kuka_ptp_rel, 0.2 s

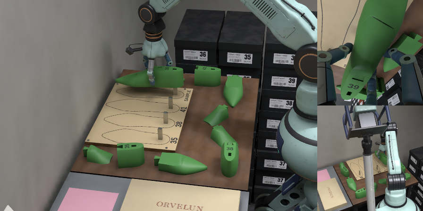R joints 21 38 87 3 47 71, 509 -202 885, 0 -1 -100, -6 -100 1, 56, tips 0 -45 147, 23 22 149, -23 21 148. Torso joints 265. Base. Camera 113 1403 1858, 20 -81 -56, -98 -21 -4

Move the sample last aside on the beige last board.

PTP_REL {A1 -0.10, A2 1.30, A3 0.07, A4 0.06, A5 -1.37, A6 0.00}
GRIP(41.9)
